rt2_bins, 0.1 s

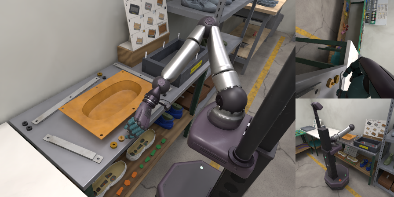R 350 294 872, 54 54 -64, -71 70 0, 20, tips 15 23 124, 15 71 125, 6 44 75, -10 40 67, -21 39 60. Base. Camera -4 711 1509, 42 -64 -64, -81 -59 7

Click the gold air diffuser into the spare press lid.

0 131 131 120 128 128 128 223 128 128 128 128 128 128 128 128 128 128 128 128 128 128 128 128 128 128
